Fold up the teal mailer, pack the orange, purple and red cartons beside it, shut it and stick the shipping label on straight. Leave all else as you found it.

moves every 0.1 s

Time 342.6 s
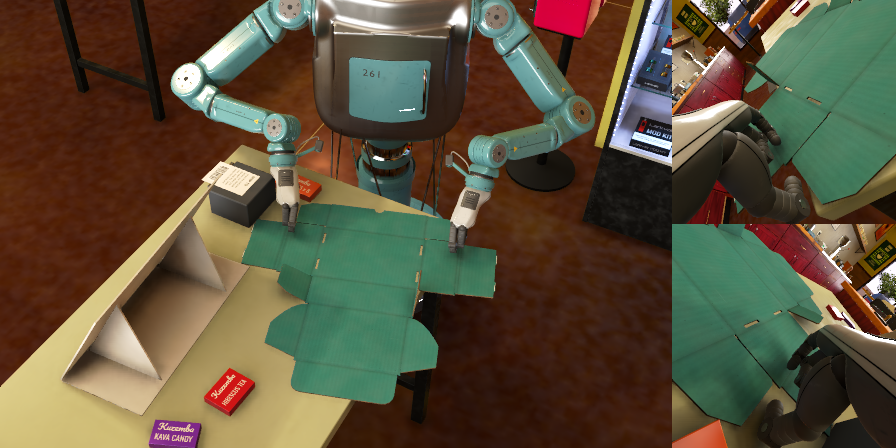C545 R469849597500599490503490401028t516517607i516577608m506544574e409804671 L564848579496600491538509592028t516483607i516423607m506456574e635813647

R505502499 L496503501
R506502499 L495500501
R506502499 L495500502
R505501498500499500500 L498500505500499500500
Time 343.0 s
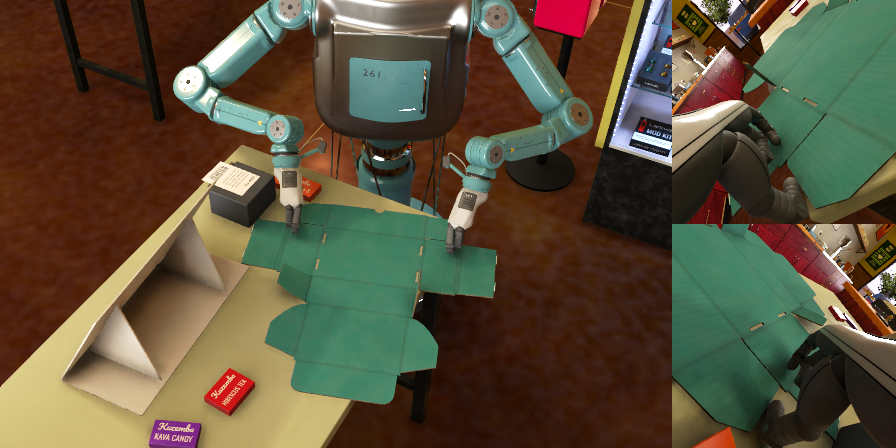C545 R471849596500600490503490401028t515517606i516577608m506544574e411805669 L563849579497600491538510592028t514483607i516423607m506456574e634814647

R504501498500498500500 L501500508500497500500t503500500e504499503
R505501498500497500500 L502500510500496500500t504500500
R505501497500496500500t503500500 L502500511500496501500t505500500
R505501497500496500500 L503500512500496501500t506501500
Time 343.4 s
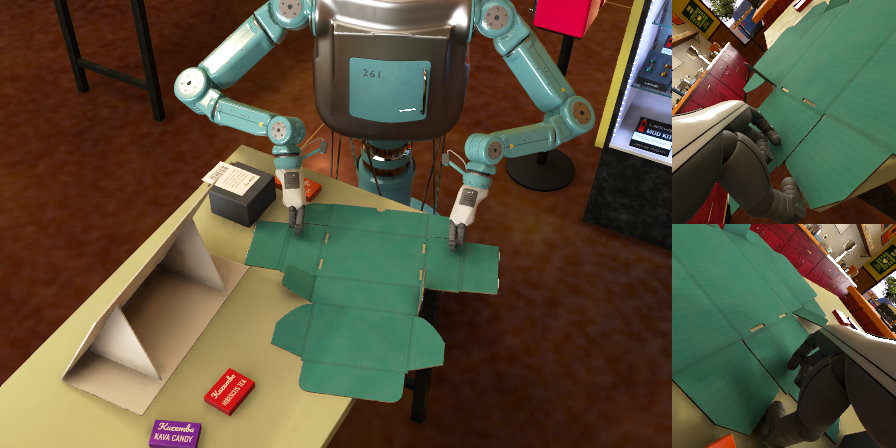C545 R473849595500600491507491401028t514517607i516577608m506544574e411805668 L565849582497600491534510594027t512482606i516423607m506456574e636814649

R505501498500496499500 L503500512500496500500t507501500
R506501498500496499500t503499500 L502500512501497500500t508502500
R505501498499497500500t504499500 L501499511501497501500
R504499498499498500500 L499498509t509503500
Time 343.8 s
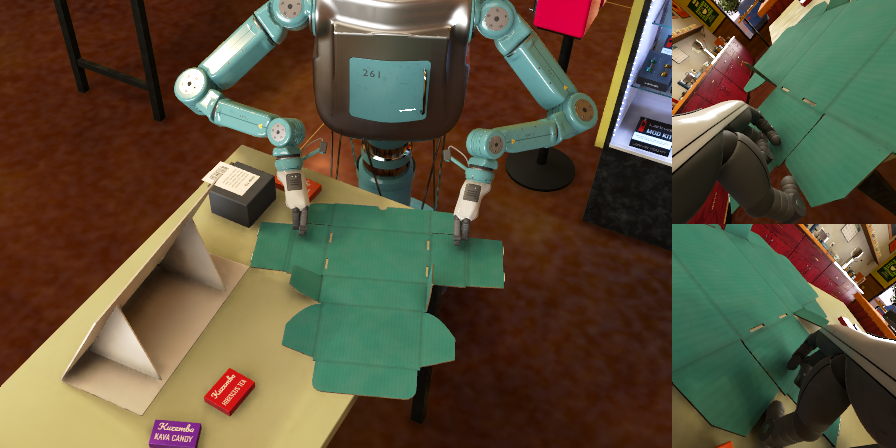C545 R474849594501600491512491401029t515517607i516577608m506544574e412805667 L567849586497600491530510595027t514482606i516423607m506456574e638813652

R503497500e499496497 L497496505500498500500t509503500
R503494500t505500500 L496493501
R504492500 L496492501
R506490500t506500500 L495491501
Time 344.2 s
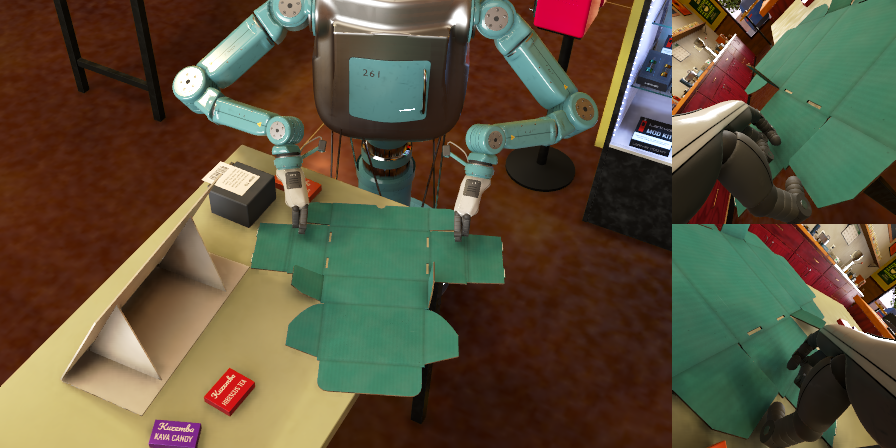C545 R474847594500600490513490401029t514516607i516577608m506544574e411803667 L567847587498600491529509595029t517484607i516423607m506456574e638813651

R506489500t507500500 L495490501
R507489500 L493489501
R509488500 L492488501t505500499
R511486499t508500500 L490486501
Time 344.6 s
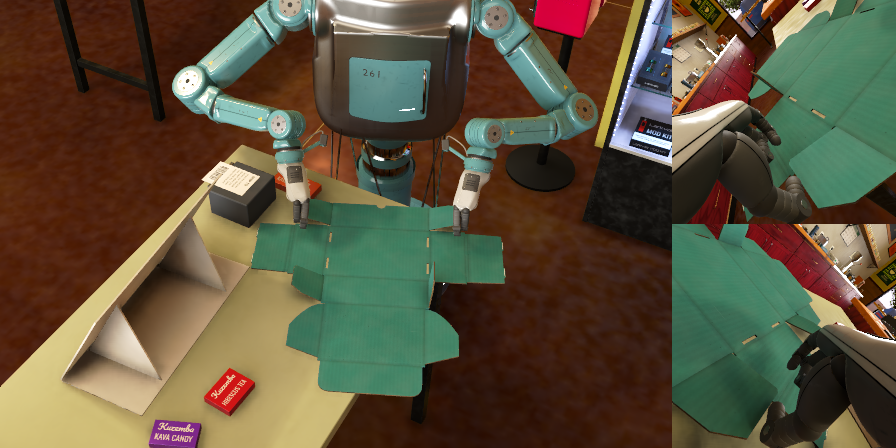C545 R475842594500600490513490401029t514517607i516577608m506544574e411802665 L566842587498600491529510595029t517484607i516423607m506456574e637812649

R513486499 L488486502
R517486499500498499500t508500499 L484486502500501500500
R521487499500496499500t508500499 L481487502500503501500
R525489499500495498500 L477489502500505502500t505501499
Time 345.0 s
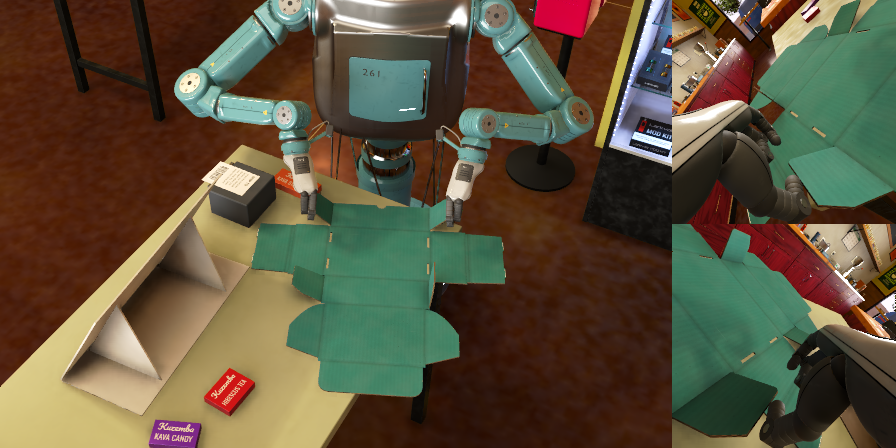C545 R480835594501599490516490402027t515518606i516577608m506544574e413802661 L561835588497600491531510595028t517483607i516423607m506456574e633812645

R528493498500494497500t509499500 L474492503500506503500
R530498498500493496500 L471497503500507504500t503501500
R529498498499493494500 L471497502500507506500t500501500
R528500499499493494500t498499500 L472499503500508506500
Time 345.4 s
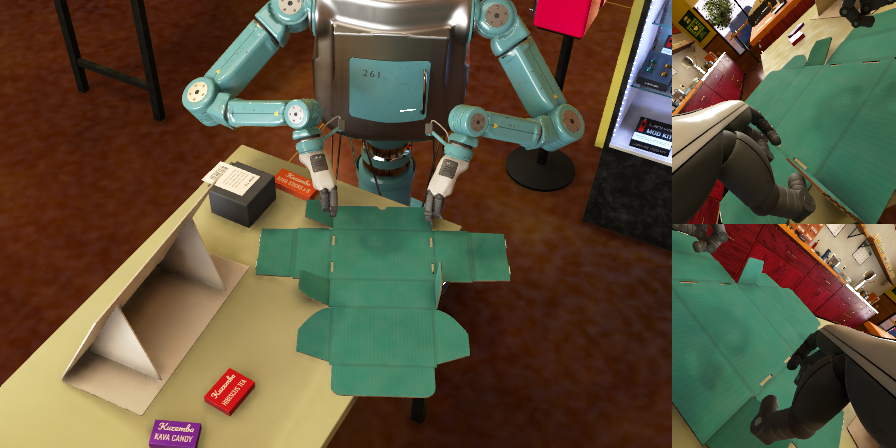C545 R492833593508599491525489404028t523517606i516577608m506544574e419804655 L549833589490599492540511591028t521483607i516423607m506456574e627815641

R527504499498492494500t494500500 L473503503499508506500t497500500
R526508499498492493500t493500500 L474508503499508507500t496500500
R524511499498493493500e507507499 L476512503500507507500t496500500e495506503
R521514499498493494500e506507501 L479514503500507507500t497500500
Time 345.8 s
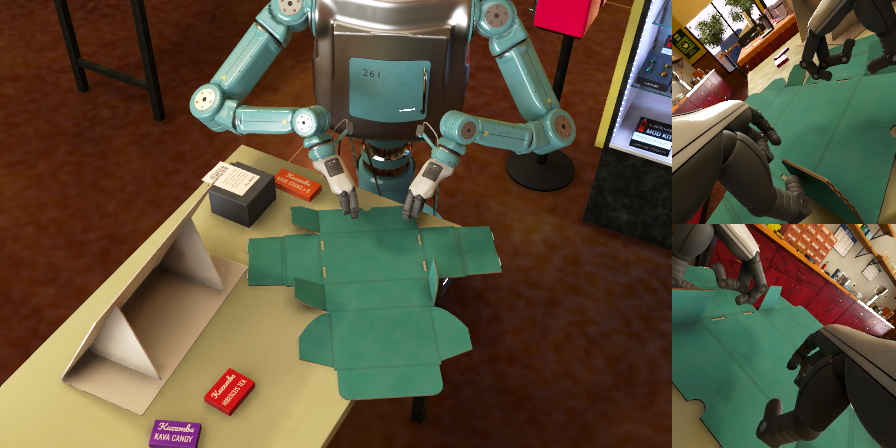C545 R504836593518598490534484408028t517517606i516577608m506544574e423808654 L538836590480598493549516586028t517483607i516423607m506456574e623817641

R517516499498493495500 L483516502499507506500
R513517500499495496500 L487517502
R509516500 L491517501499502502500
R506515499 L494516501
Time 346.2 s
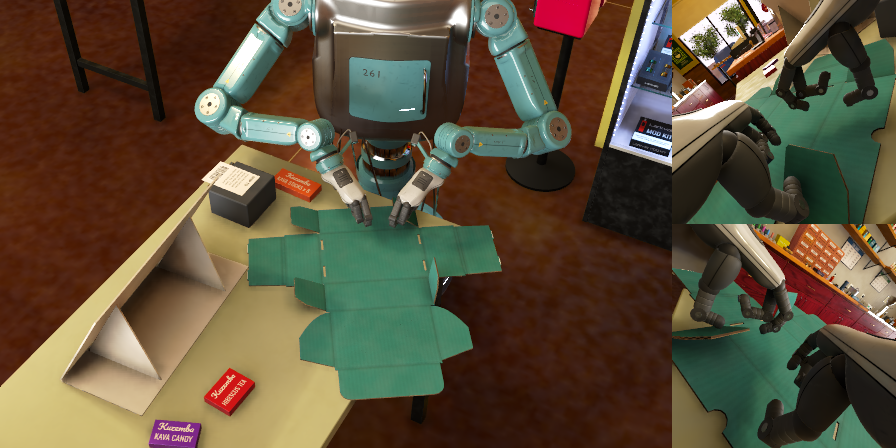C545 R509842593524596490540481410028t516517606i516577608m506544574e425811655 L532841591475597494553519582028t515483607i516423607m506456574e621820643

R504513499 L496514500
R502508500 L498508500t501500500
hold
hold
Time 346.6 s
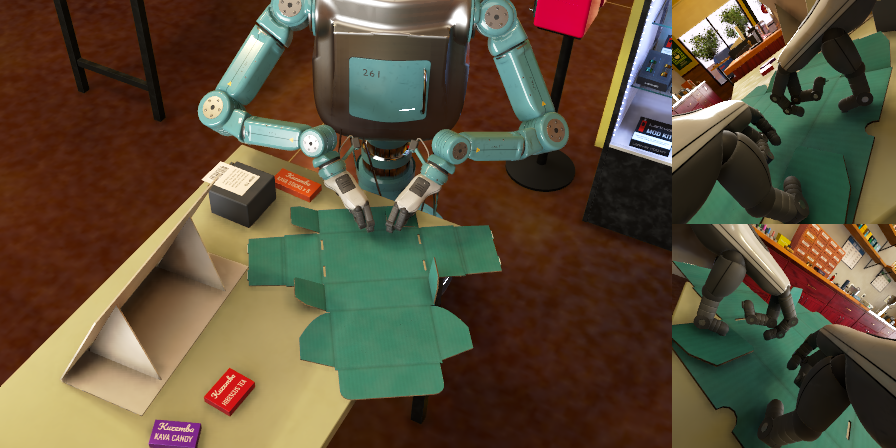C545 R511846592524596490540480410028t516517606i516577608m506544574e426813656 L530846591474596494553520582028t515483607i516423607m506456574e620822645

hold
R497479496500502501500 L499483498501500498500t501501500
R493458491501504502500 L499465495501501496500
R487452483501504502500 L498458488501502496500
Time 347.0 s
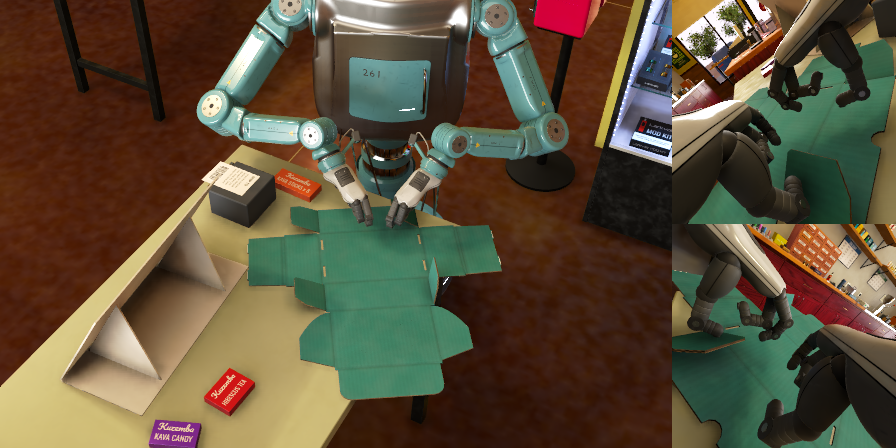C545 R509837591523597489537481409028t516517606i516577608m506544574e426810653 L530839590477597494554518582028t516483607i516423607m506456574e619819640

R481459477501504503500 L497462482501502496500
R475468469501505503500 L496468473501502495500
R472476464501505502500 L496475466501502495500
R469485461501505502500e496480489 L496484461501501495500
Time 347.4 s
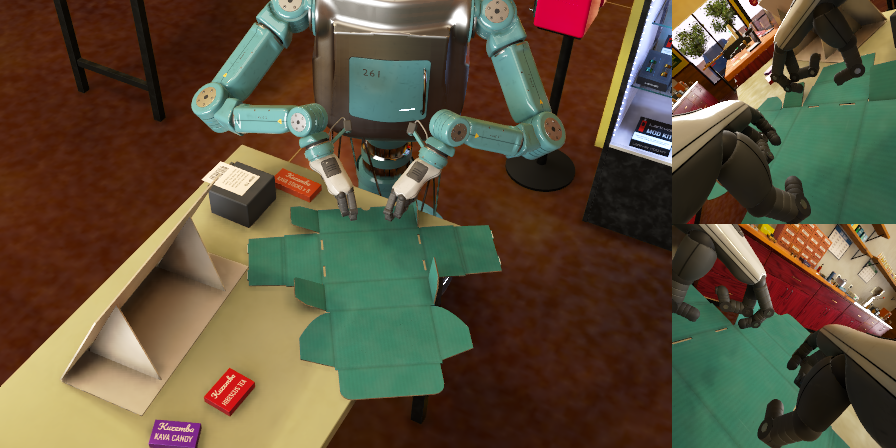C545 R500823578519598490532484407028t516517606i516577608m506544574e425801646 L529825579483598497558513581029t516483607i516423607m506456574e613810629

R467491459500505503500 L495493458500501496500
R467498459500505503500 L495502458500501496500
R467503459501505503500 L495509459500502496500
R468509460501505503500 L495516461500502496500
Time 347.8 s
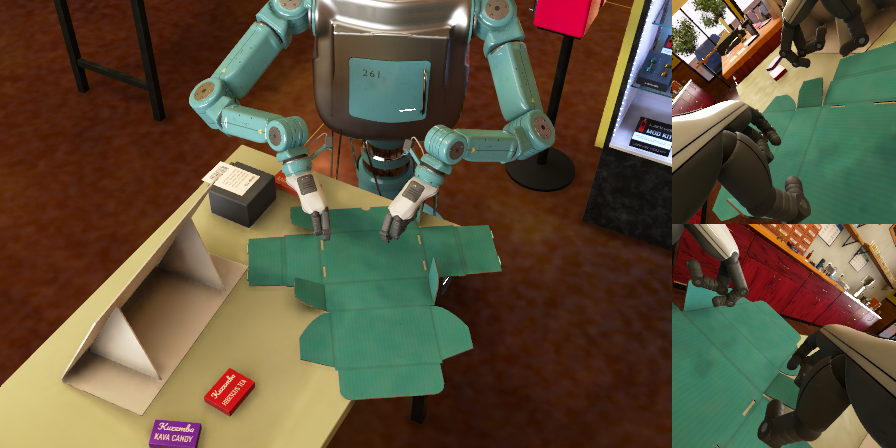C545 R486822561514599490526487404028t516517606i516577608m506544574e425795642 L527825562489599498560508579029t516483607i516423607m506456574e604803621

R469514461500505503500 L496521462500501495500
R470520462500505503500 L496527466500501495500
R472527465500505503500 L496532471500502496500
R478536472500505503500 L497537478500502496500
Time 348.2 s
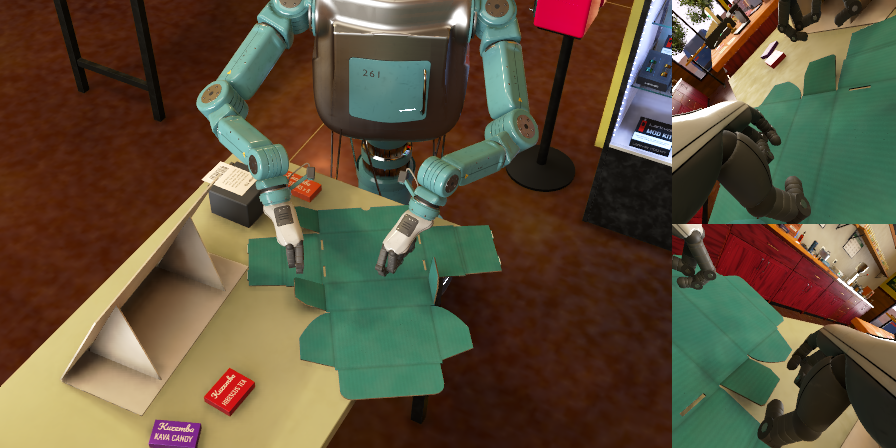C545 R473830545510599490520489403028t516517606i516577608m506544574e431794638 L526836548496600500563503578029t516483607i516423607m506456574e593800618

R484540480500504503500 L498537486500501496500
R492528490 L499525493
R498511497 L500510498499500499500
hold
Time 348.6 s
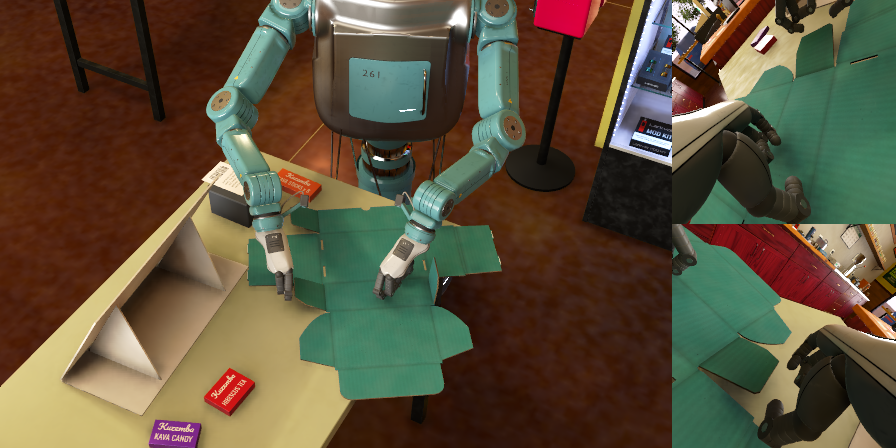C545 R468841540507599490516489402028t516517606i516577608m506544574e436797636 L526846544500600500564500577029t516483607i516423607m506456574e587800618

hold
R502502492500497500500 L500502500500496500500
R503502484500492500500 L501503500500492500500
R505502480500490500500 L501504501500490500500
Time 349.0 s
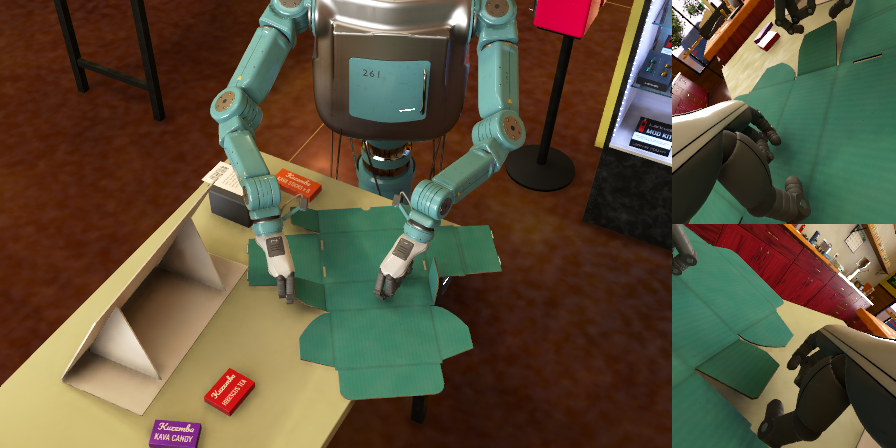C545 R469841537507599491522489403028t516517606i516577608m506544574e439795633 L526847544500600500559500581029t516483607i516423607m506456574e587801618

R504502481500491500500 L501504501500490500500
R504502488499494500500 L500505500500494500500
R504502496 L499505500500498500500
R503503500 L499506500
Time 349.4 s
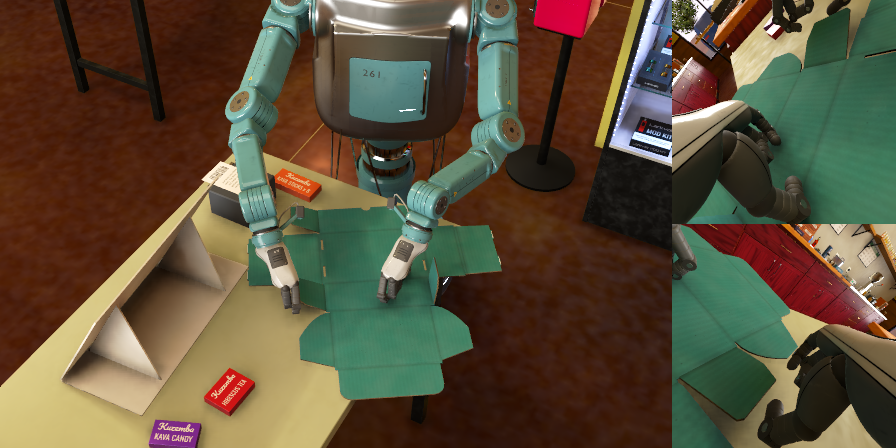C545 R471842531508599491530489405028t516517606i516577608m506544574e448792629 L526849544500600500552500586029t516483607i516423607m506456574e587802619

R504503501 L500506500
R505503500 L500507500
R506502500 Lt500499500
R507497500
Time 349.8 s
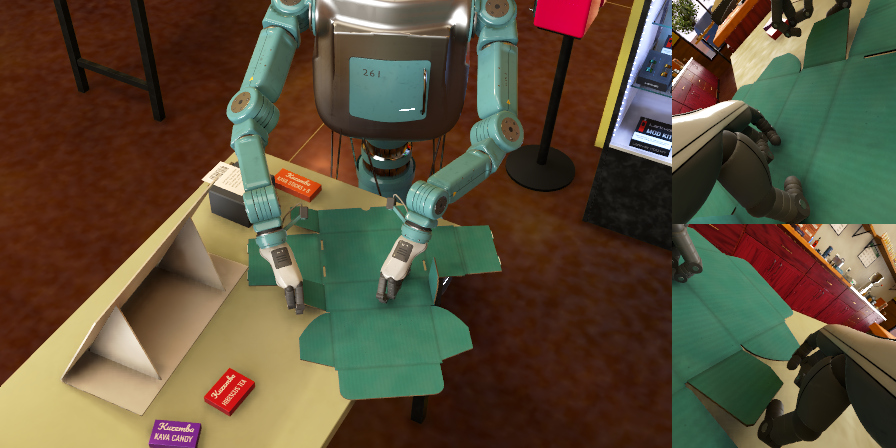C545 R473843532508599491530489405028t516517606i516577608m506544574e448793629 L526849544500600500552500586028t516483607i516423607m506456574e586802619

R508493500 Li499500500
R509489499 Lt501500500
R512489500 Lt501501500
R515489500501498499500t500499500
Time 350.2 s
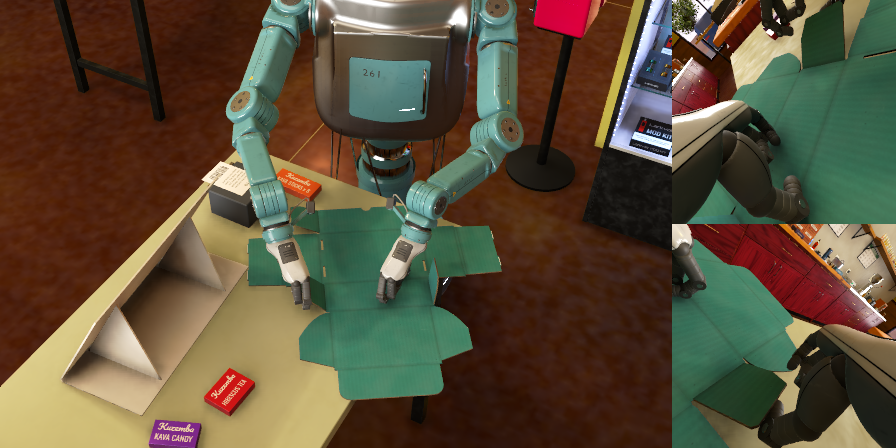C545 R477839532508599491530489405028t516517606i516577608m506544574e448792629 L526849544500600500552500586028t515482606i516423607m506456574e586802619

R518491501501496498500 Li500500501
R521492501500495497500
R522494501500495497500 Lt502501500
R524496501500495496500e506497498
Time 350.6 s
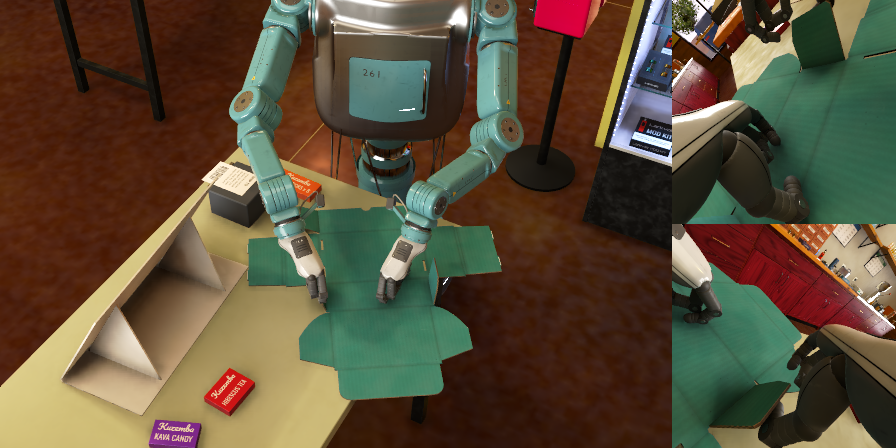C545 R485835533512599492536488407029t516517607i516577608m506544574e451791628 L526849544500600499552501586028t515483606i516423607m506456574e586802619

R525499501499495496500t501500500
R525503502499495496500 Li499500501
R525506502500494496500
R523509502500494496500
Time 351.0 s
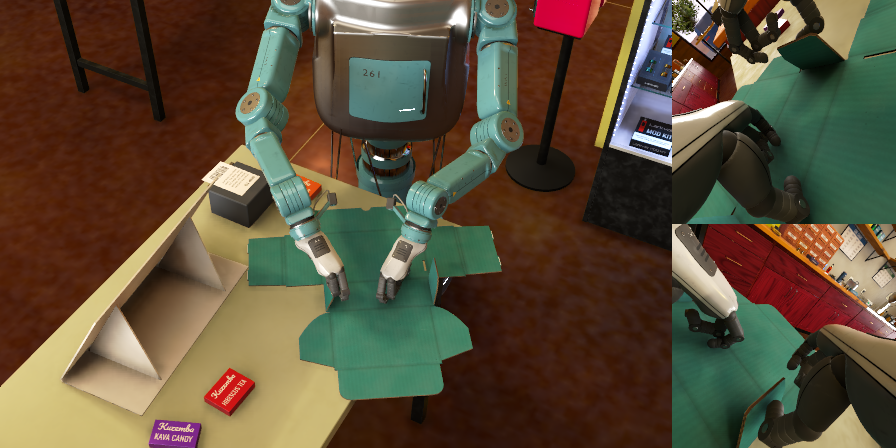C545 R496836534519598492543485411029t516517607i516577608m506544574e455791627 L526849544500600499552501586028t516483606i516424607m506456574e586802619

R521512501499494496500
R518514501499495496500 Lt502502501
R515514501500495497500 Li499499501
R511514501500497498500
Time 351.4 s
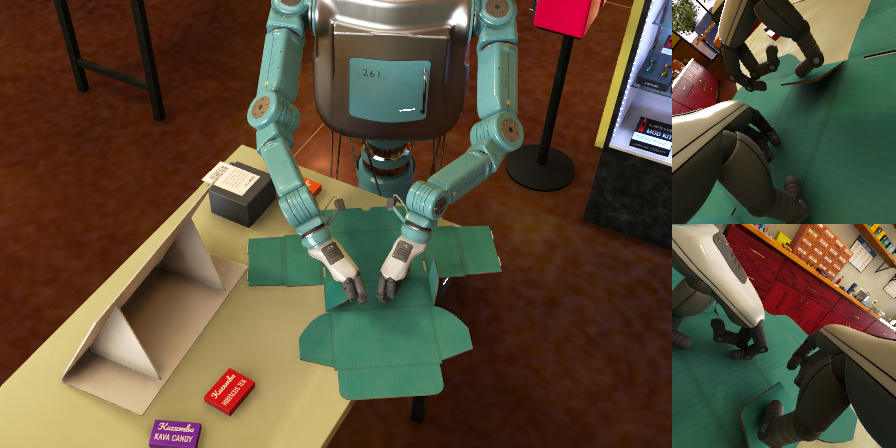C545 R504841535524597493549482415028t516517607i516577608m506544574e461793626 L525849544500600499552501586028t516483607i516424608m506456574e586802619

R509513500
R506512500500499499500
R503506499500500500500 L502504502
R500484502500502501500 L501488504i499498501e507495498
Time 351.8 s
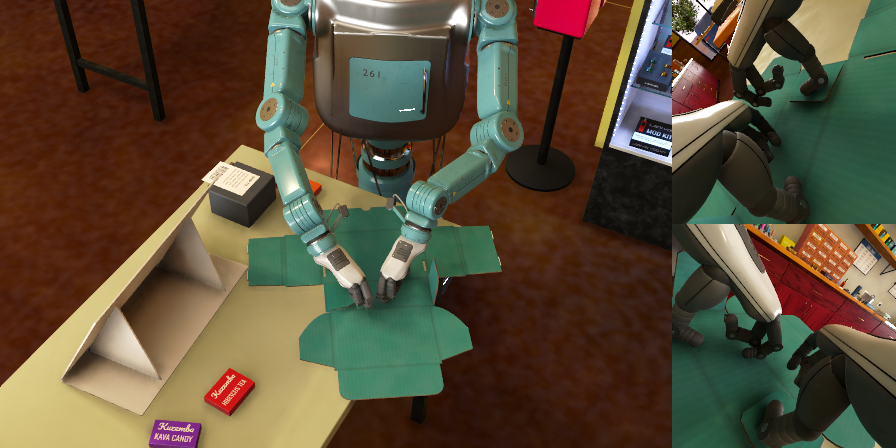C545 R507845535526596494550481416028t516517607i516577608m506544574e465794626 L525849544500600499552501586028t516483607i516424608m506456574e586802619

R495463507500503502500 L501470507t502501500e511491495
R487455517500504503500 L499458514t500500499e514490495
R481460525500504503500 L499461522t499499499i500501499
R476468531501504502500 L498467530
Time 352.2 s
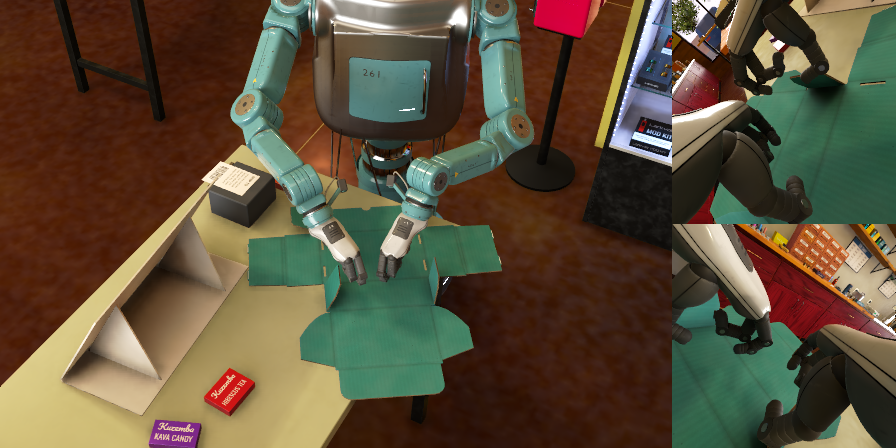C545 R502829541521597492546483413028t516517607i516577608m506544574e448793629 L525834550500600499552501586029t517484607i516422608m506456574e592799618

R472476536501504502500 L497474537
R470485539501504502500 L497483542t499500500
R468492540501504502500 L497491545
R468499540501504503500e459500530 L497499546
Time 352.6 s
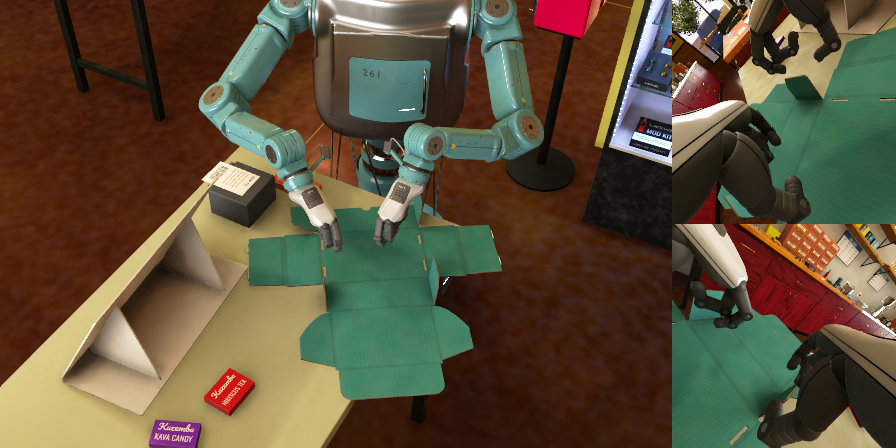C545 R490822557517598491541484410028t516517607i516577608m506544574e429795639 L524826567500600499551501586028t516483607i516423608m506456574e598802620

R468503540501503503500 L497506546
R468509540502503502500 L497512545
R468515539501504502500 L497517543
R470522537501504503500 L497524539
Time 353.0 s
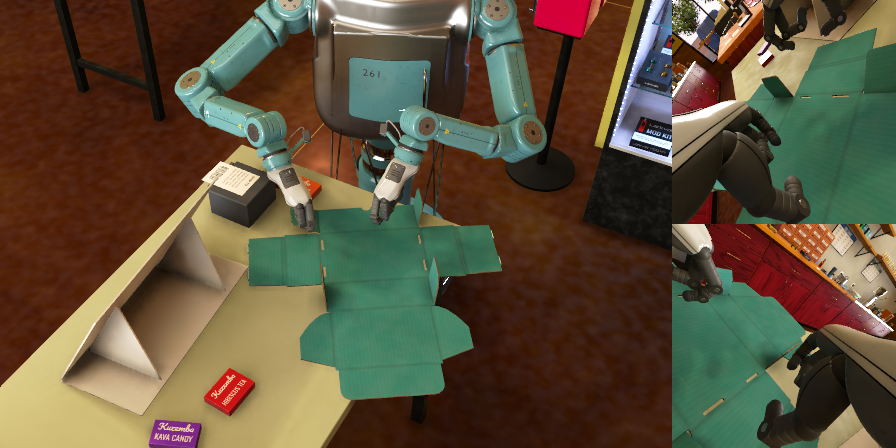C545 R476825574513599490536486408028t516517607i516577608m506544574e414795654 L523830585500600499552501586028t516483607i516423608m506456574e601809625

R473528534501504503500 L497529535e506518515
R479536527501504502500 L498536527e507517515
R485539520501504502500 L499538518
R492527511501502502500 L500525509
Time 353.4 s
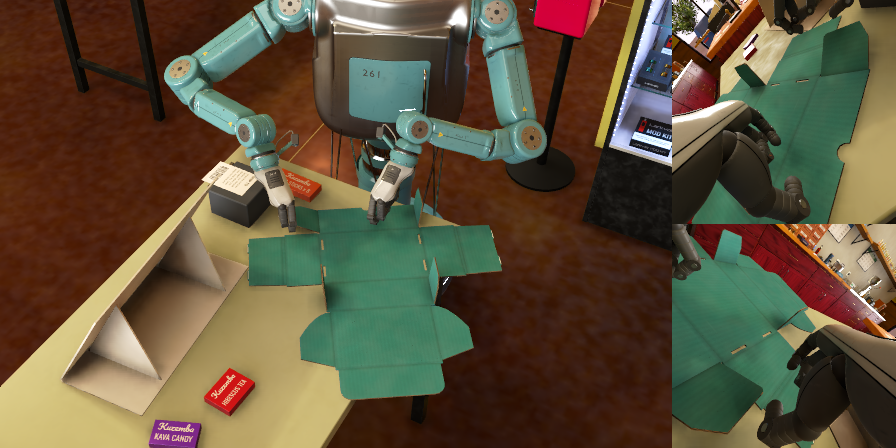C545 R467839586509599491531488406028t516517607i516577608m506544574e407797668 L522844597500600500551500586028t516483607i516423608m506456574e604817631

L500509503
R500501500
hold
hold
R503502500 L500503500
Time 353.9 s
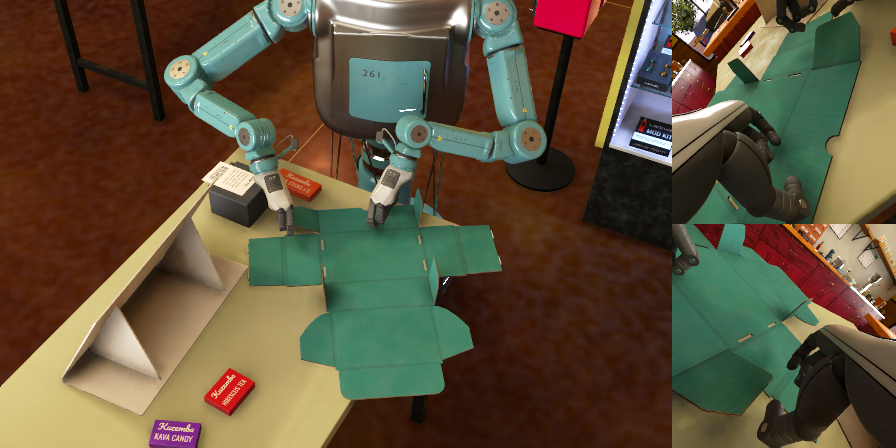C545 R466841587508599491531489405028t516517607i516577608m506544574e406797669 L522847598500600500552500586028t516483607i516423608m506456574e604818632

R505503500 L500506500
R507504500 L500508500
R507504501 L501507500
R507503504500502500500 L504504500500501500500
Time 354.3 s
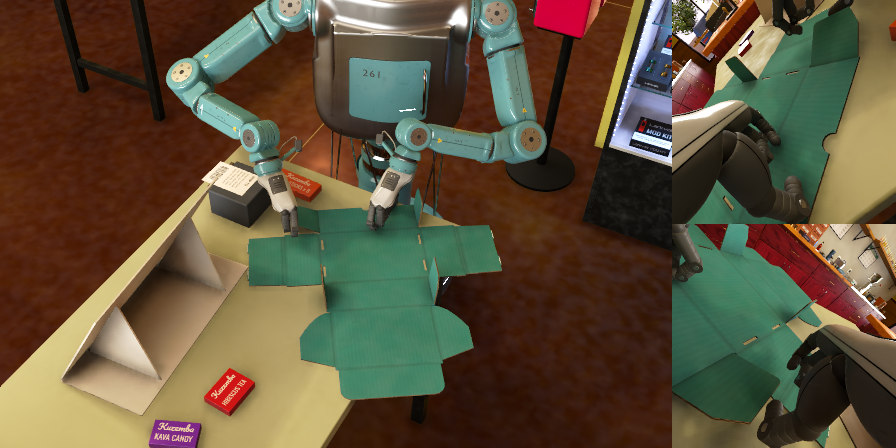C545 R469843587508599491530489405028t516517607i516577608m506544574e408799668 L522849598500600500552501586028t516483607i516423607m506456574e605819633

R508501507500504500500 L508504500501504500500
R508500508500505500500 L510504499501505500500
R509500509500505500500 L511504499500505499500
R509501509500505500500 L511504500500505499500
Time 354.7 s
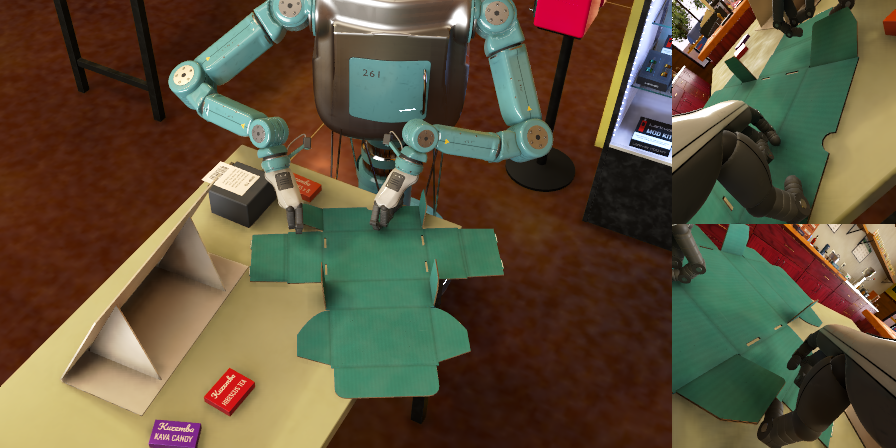C545 R472843590508599491524489404028t516517607i516577608m506544574e409801668 L525849598500600500557500582028t516483606i516423607m506456574e609818634

R508500509500505500500 L511504500500505500500
R508500509500505500500 L511504500500505500500
R508500509500505500500 L510504500501505500500
R505500505 L507505500
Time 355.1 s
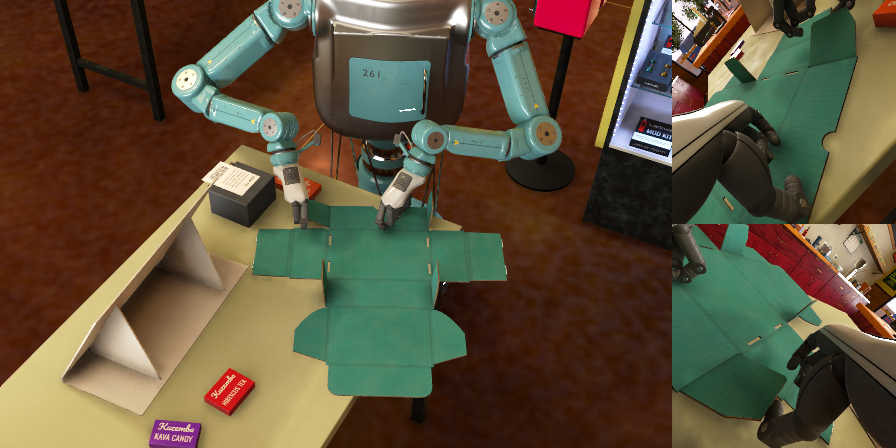C545 R475843594507599490517489402028t516517607i516577608m506544574e410804668 L529849598499600500562501578028t516483606i516423607m506456574e614816634

L503507500
L502507500500501499500
Lt499501501
hold
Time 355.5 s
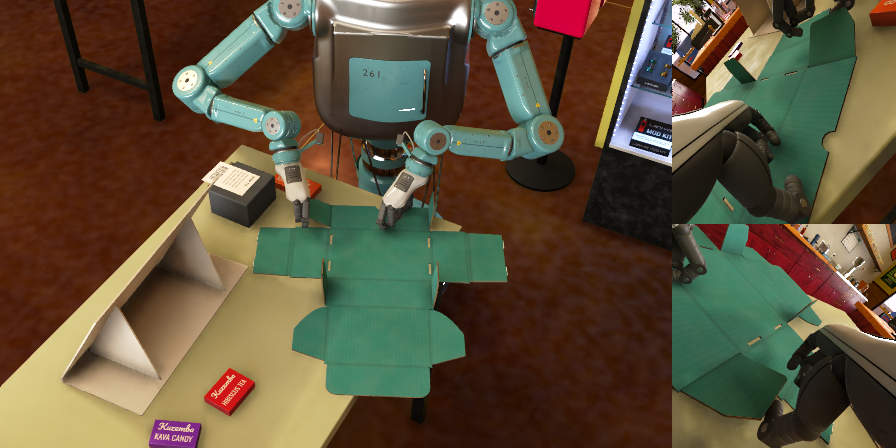C545 R476843595507599490516489402028t516517607i516577608m506544574e411804668 L529849598500600500564501577028t517483606i516423607m506456574e615816634

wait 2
Lt498502500
Li500501501
R500501499
hold
Li500500501
hold
R501499499
R503496496500499500500
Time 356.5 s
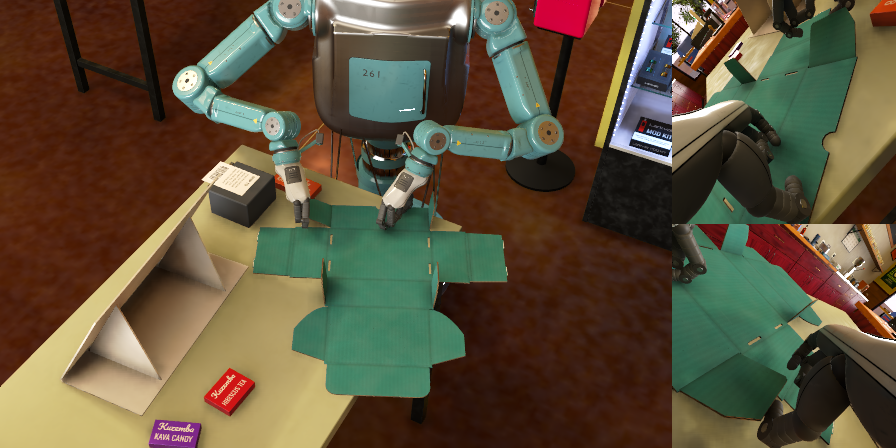C545 R476843594507599490516489402028t516517607i516577608m506544574e411804668 L529849598500600499564501577028t516483607i516423607m506456574e615816634

R506492494500498500500
R509490494
R512489497501499500500
R516489499500498499500e506498488 Lt498502501i500499501
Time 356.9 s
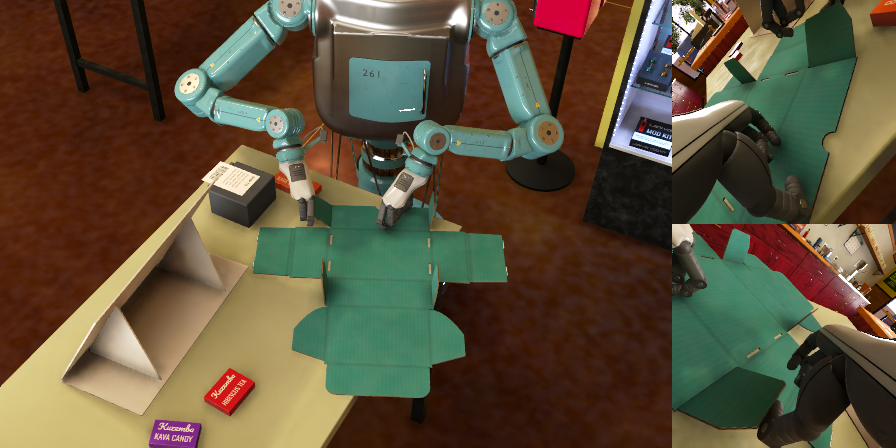C545 R479839593507599490519489402029t516517607i516577608m506544574e413805664 L529849598500600499563501577028t516483607i516423608m506456574e615816634

R518490499500496498500
R520492498500495497500t499500500
R522494498500495497500
R524496498499495497500 Lt498502500
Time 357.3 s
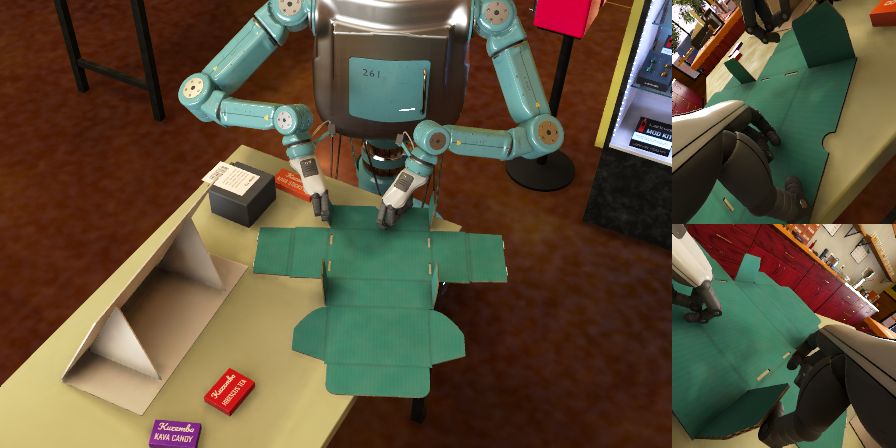C545 R488835592511599491524488404028t515517607i516577608m506544574e416805660 L529848598500600500564501577028t516483607i516423608m506456574e615816634

R526499499499495496500t501500500
R526503499499494496500
R525506499499494496500
R523509499499494496500
